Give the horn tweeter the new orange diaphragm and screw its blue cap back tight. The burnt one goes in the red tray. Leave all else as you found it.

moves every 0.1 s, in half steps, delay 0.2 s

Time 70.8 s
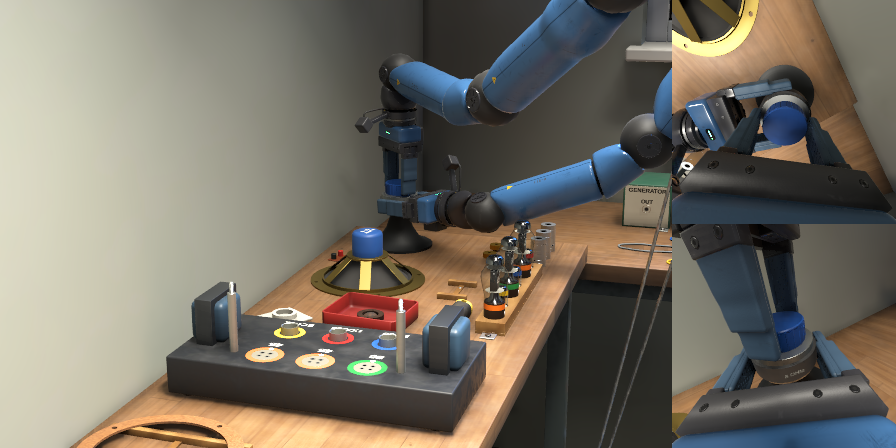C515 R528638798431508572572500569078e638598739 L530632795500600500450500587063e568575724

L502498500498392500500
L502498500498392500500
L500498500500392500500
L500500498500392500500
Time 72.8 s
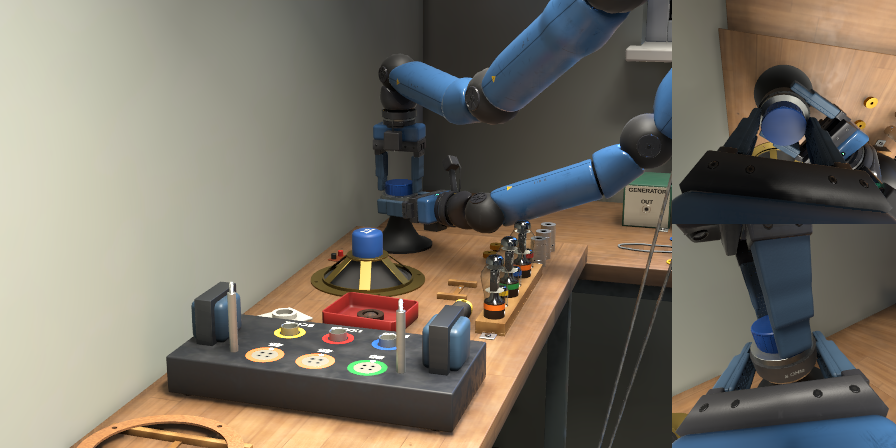C515 R528638798431508572572500569078e638598739 L530632795500600500592500461063e567574724

L500498500500500500460
L500498500500502500460
hold
hold
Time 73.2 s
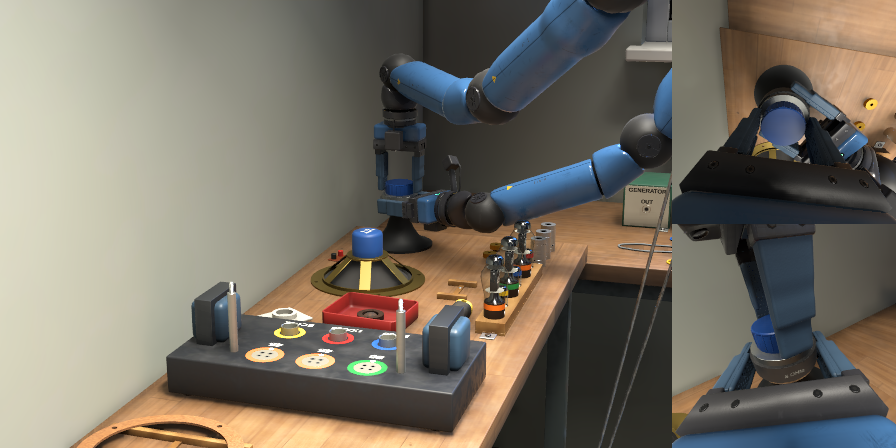C515 R528638798431508572572500569078e638598739 L530632795500600499592500461063e568574724

L502500498502500500490
L502500498502500500490
L502500498500500500490
hold
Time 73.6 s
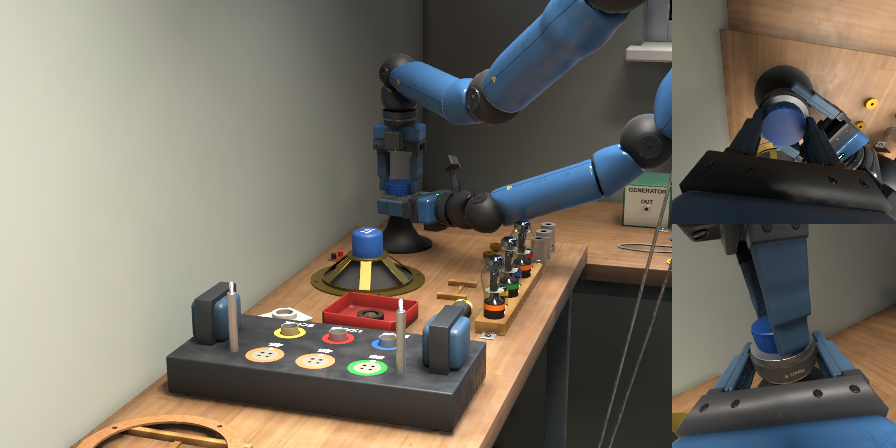C515 R528638798431508572572500569078e638598739 L530632795500600500592500461054e568574724

hold
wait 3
L502500498500526500500
L502500498500558500500
L502500498500582500500
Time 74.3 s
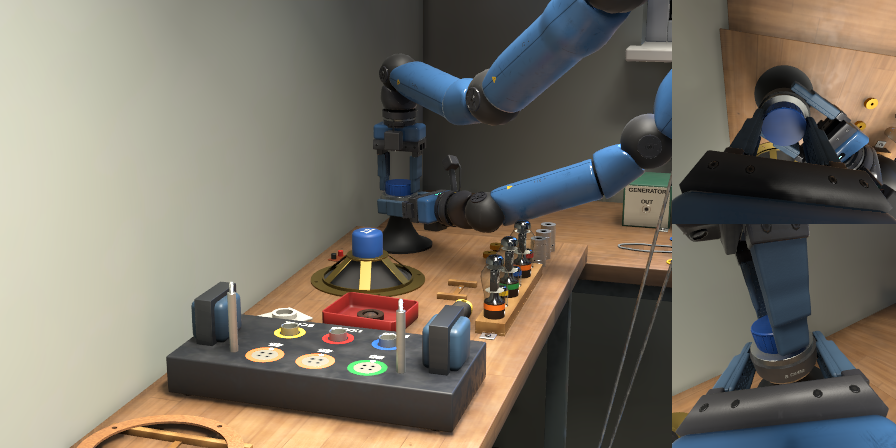C515 R528638798431509572572500569078e638598739 L530632795500600500591500458054e568574724

L502500498500596500500
L502500498500602500500
L502500500500604500500
L502500500500604500500
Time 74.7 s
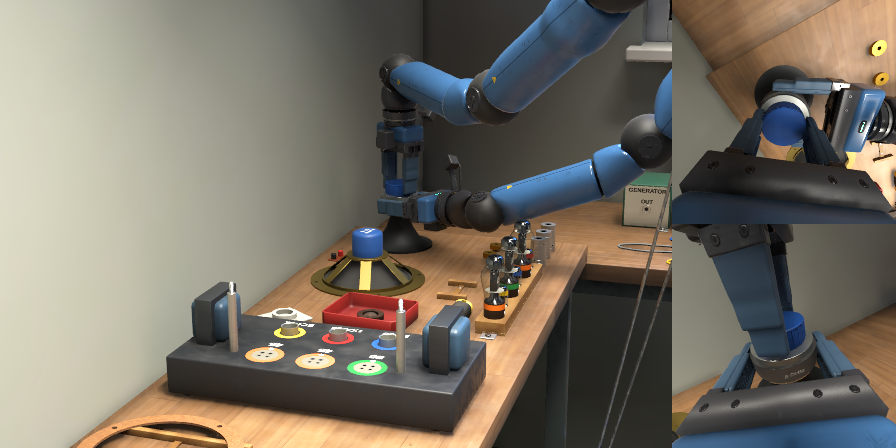C515 R528638798431509572572500569078e638598739 L530632795500600500548500412054e568574724

L502500500500604500500
L502500500500604500500
L502500500500604500500
L502500500500604500500
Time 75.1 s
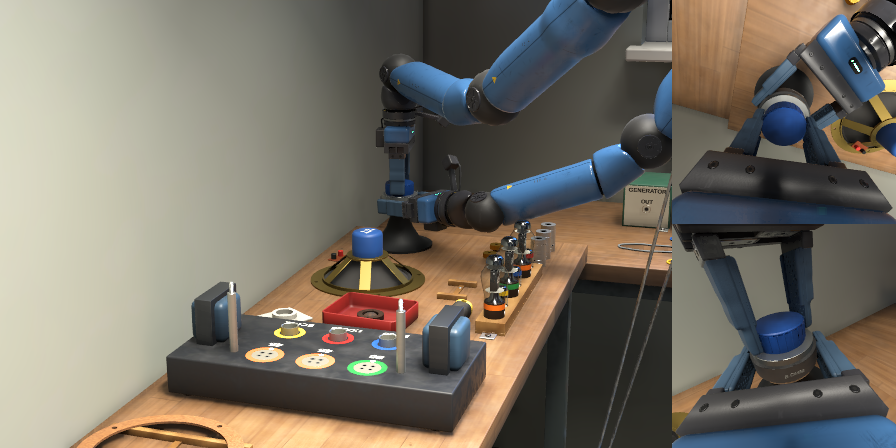C515 R528638798431509572573500569078e638598739 L530632795500600500470500404054e568574724

L502500500500604500500
L502500500500604500500
L502500500500604500500
L502500500500604500500
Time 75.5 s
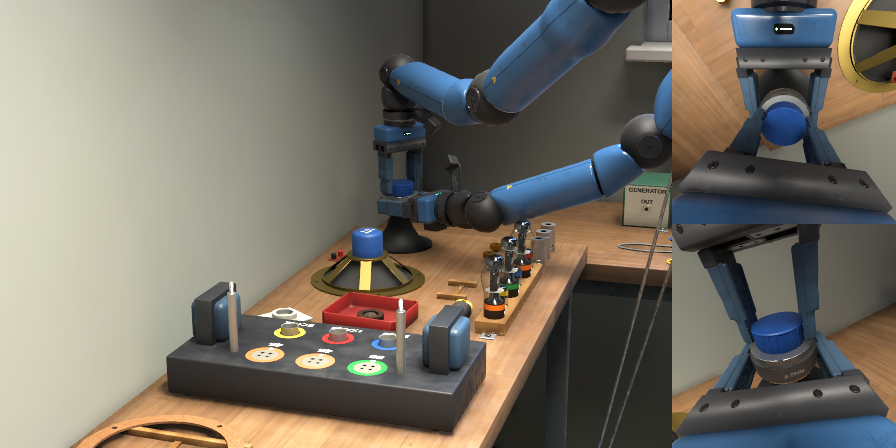C515 R528638798431509572573500569078e638598739 L530632795500600500411500454054e568574724

L502500500500602500500
L502500500500602500500
L502500500500604500500
L502500500500604500500
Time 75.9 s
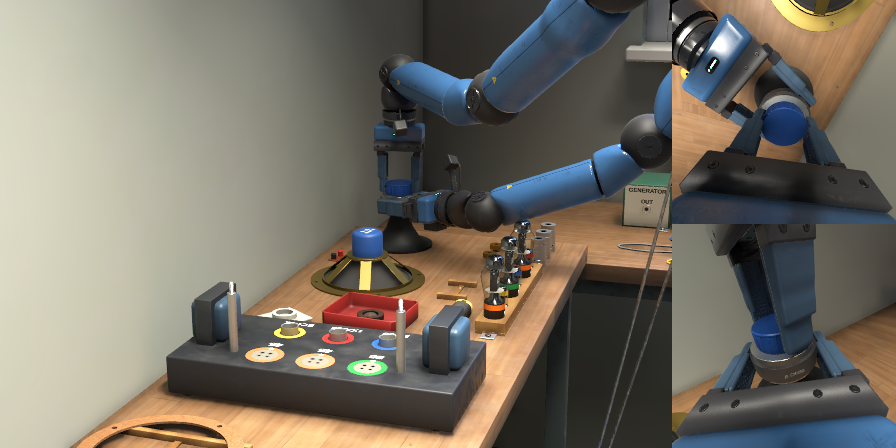C515 R528638798431509572573500569078e638598739 L530632795500600500405500531054e568574724

L502500500500604500500
L502500500500604500500
L502500500500602500500
L502500500500592500500
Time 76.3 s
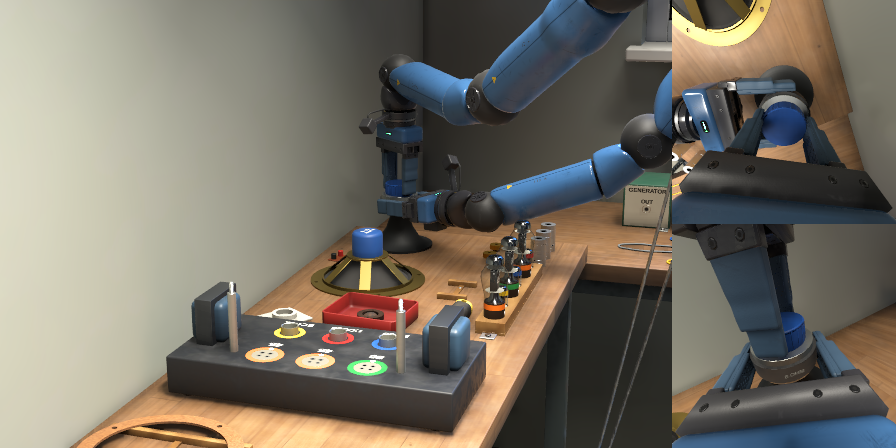C515 R528638798431509572573500569078e638598739 L530632795500600500456500590054e568574724

L502500500500582500500
L502500500500568500500
L502500500500556500500
L502500500500546500500
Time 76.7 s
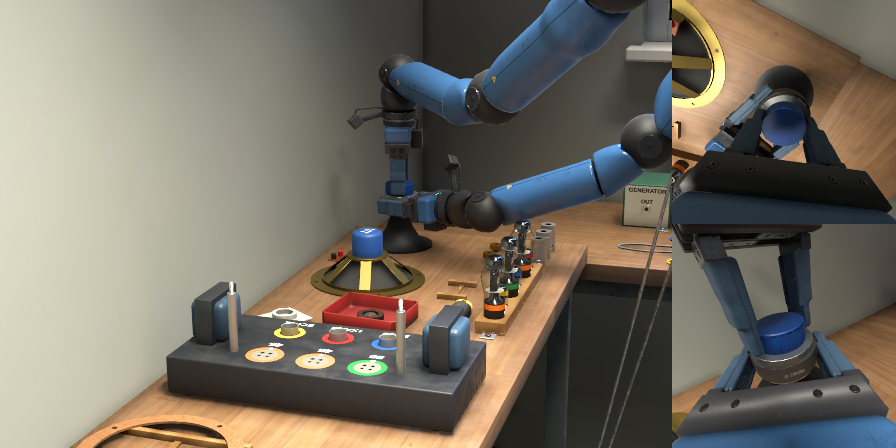C515 R528638798432509572573500569078e638598739 L530632795500600500521500598054e568574724

L502500498500536500500
L502500498500532500500
L502500498500536500500
R498498498 L502500498500538500500
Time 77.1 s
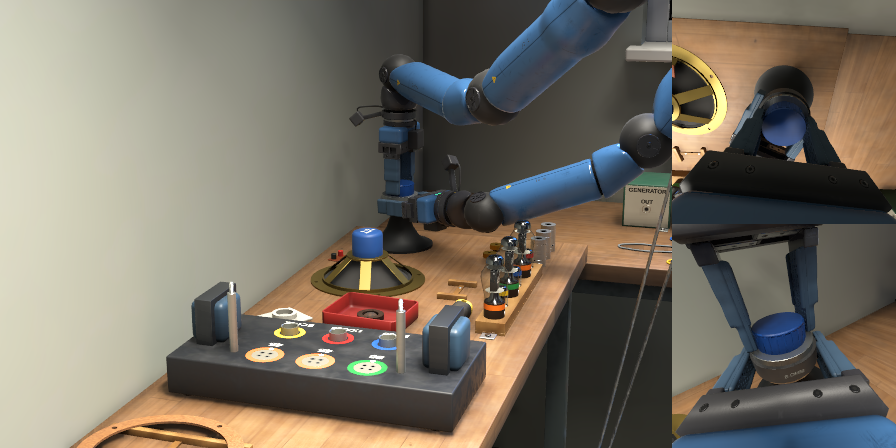C515 R528638798433509574574500567078e638597739 L530632795500600500549500587055e568574724

L504500496498536500500
L502498498500524500500
L500498498500512500500
hold
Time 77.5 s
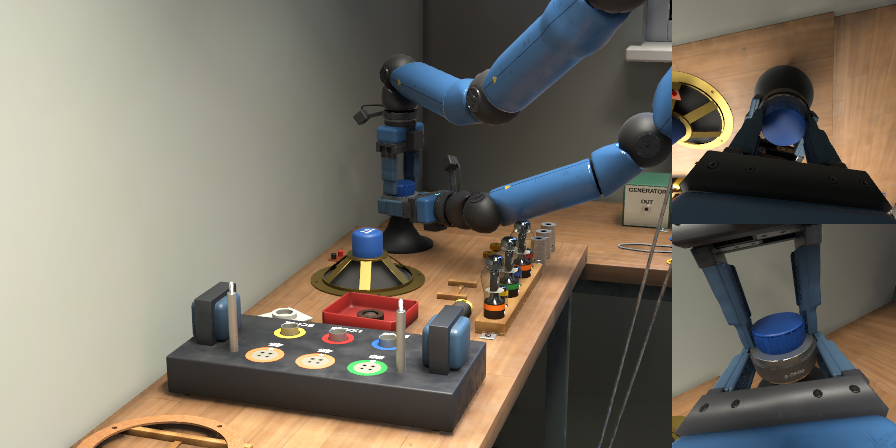C515 R528638798434509574575500567078e637597739 L531632795500600500566500575055e568574724

hold
R498498498500494500517 L500498500500506500525
hold
hold
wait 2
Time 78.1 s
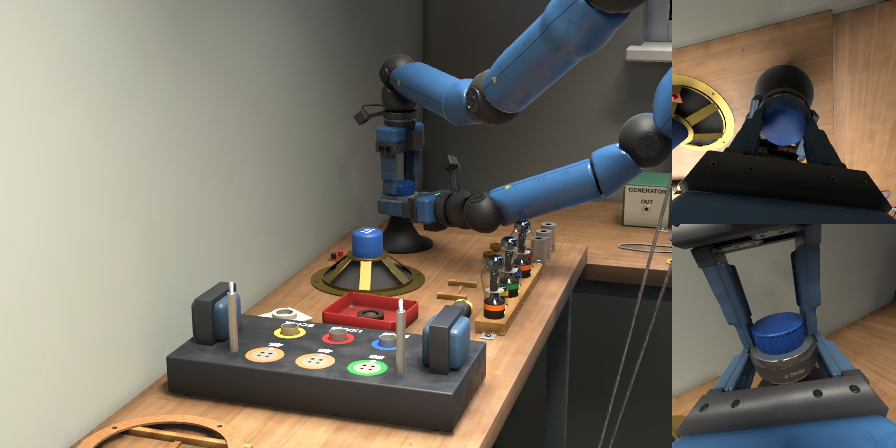C515 R528638798433509574574500567078e637597739 L531632795500600500567500574055e568574724

R500502500500496500500
L500500500
hold
R506498495 L500490498
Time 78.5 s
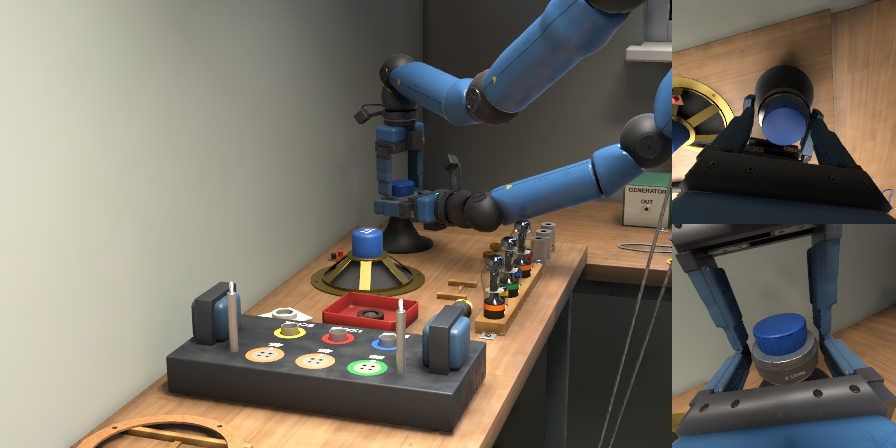C515 R528638798431509572573500569094e638598739 L531632795500600500569500572080e568574724

R513494487496502496500 L500472498
R522488478491504493500 L495460492504498504500
R531482467489504491500 L486458483511496509503
R536474460487504487500 L479464470517492512505
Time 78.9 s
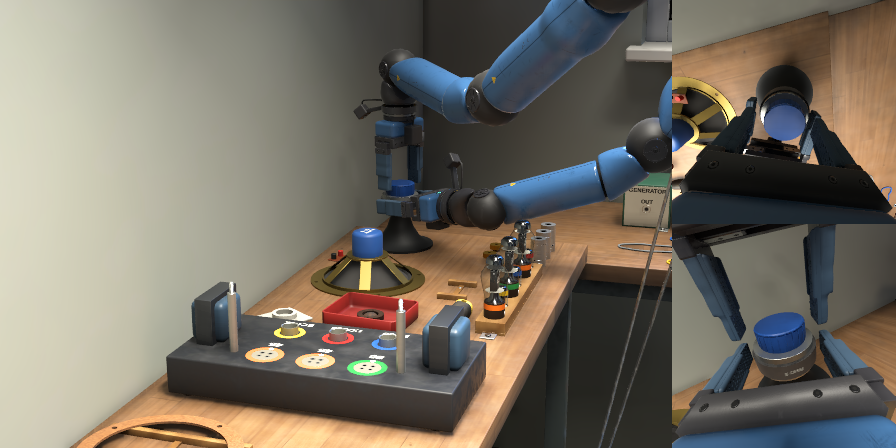C515 R529638796432512573573500568094e640599738 L530628795500600501569500572080e568574724

R538462458482502484500 L472468462524490516500
R532448461480500482500 L470472459526490518508
R523432470485500485500 L470474459526490518500
R518422476487500487500 L468472459528488517503
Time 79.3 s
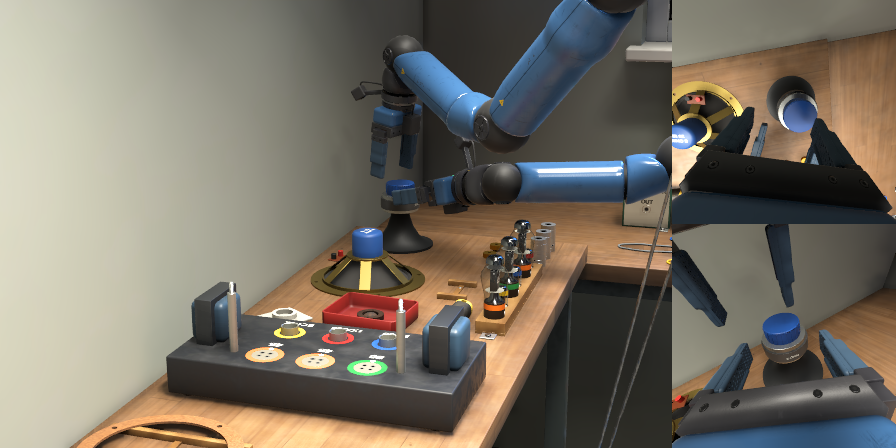C515 R538631788436527572575500567094e652605733 L525620788489598515565496576085e570585715

R520424478487500487500 L468472459528488517500
R522450476485500487500 L470472461528490515500
R522494474485500485500 L472474464525492514500
R520524478487500487500 L477478470519494512503
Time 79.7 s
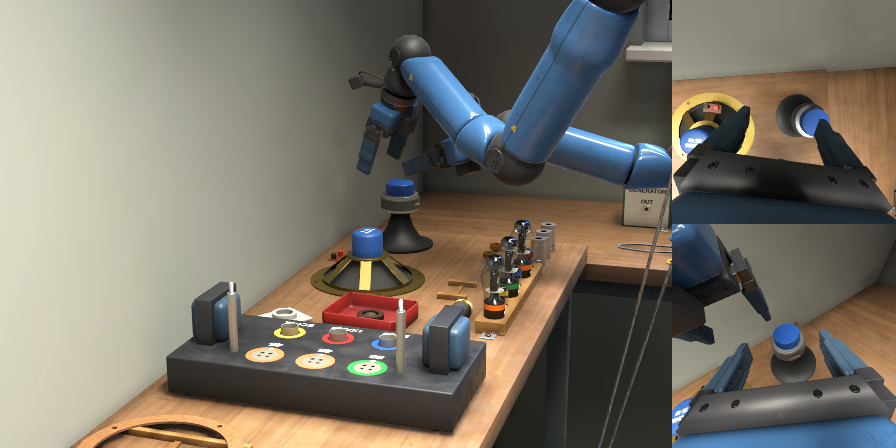C515 R542615782439542567574500567094e656607732 L518614779474590534559488580091e574596702

R515530487491500491500 L484484479515496509500
R507522493 L493490489509496505500
R502510498498502498500
L498500500500500500500
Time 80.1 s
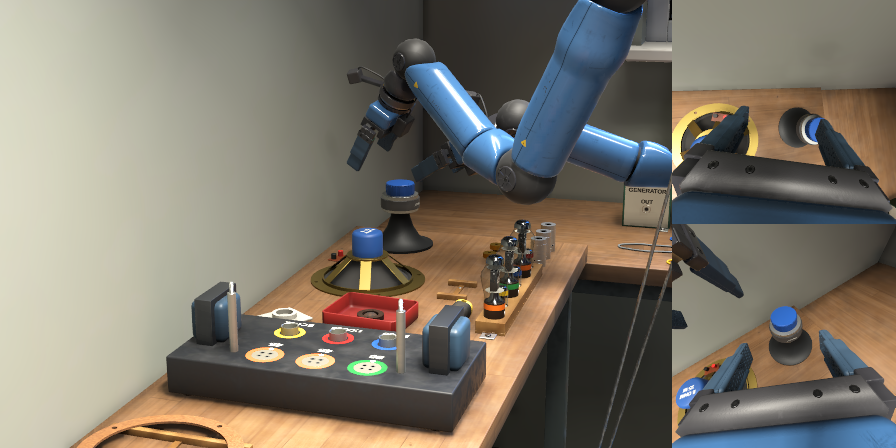C515 R546619777443552563574500567094e657607731 L514609773465582545557481580094e576601692

hold
hold
hold
hold
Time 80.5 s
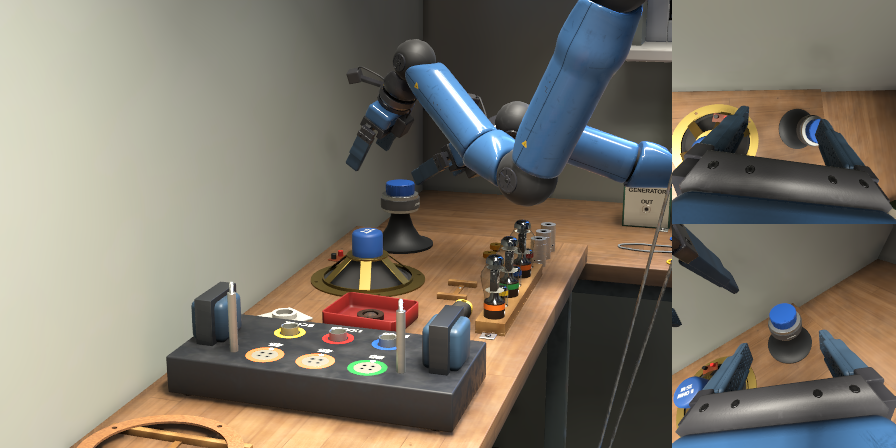C515 R546620777444553563575500567094e657607731 L514609773465582545557481580094e577602692

hold
L500500500
hold
L500500500
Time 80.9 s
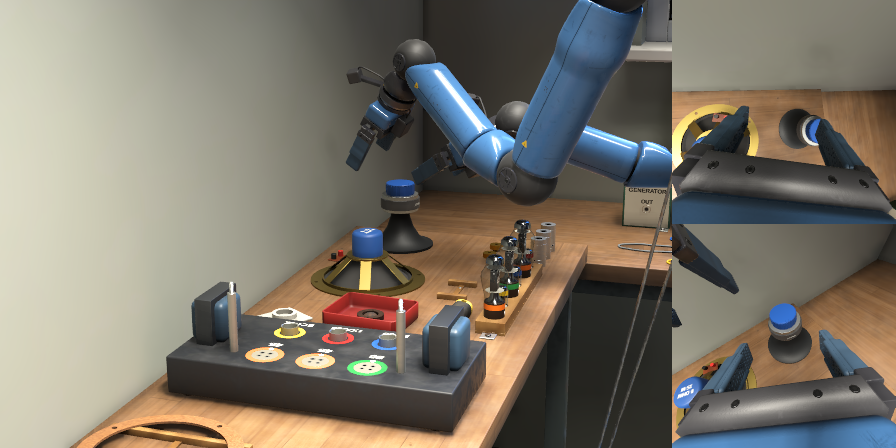C515 R546620777444553563575500567094e657607731 L514609773465582545557481580094e577602692

hold
hold
hold
hold
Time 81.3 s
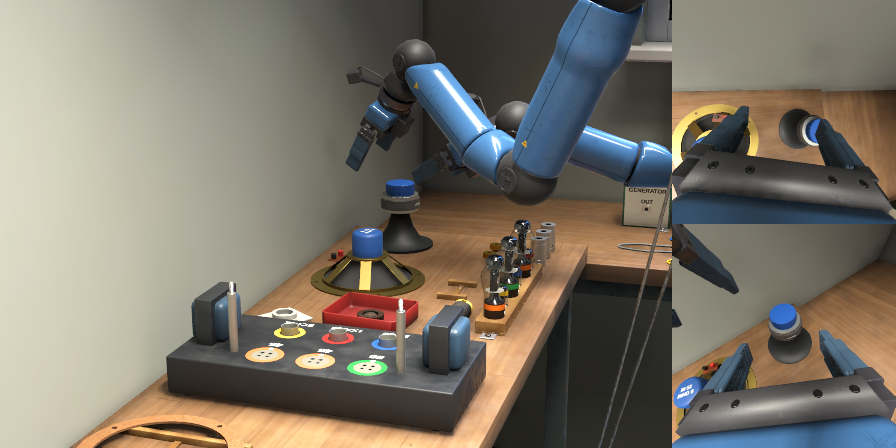C515 R546620777444553563575500567094e657607731 L514609773465582545557481580094e577602692

done
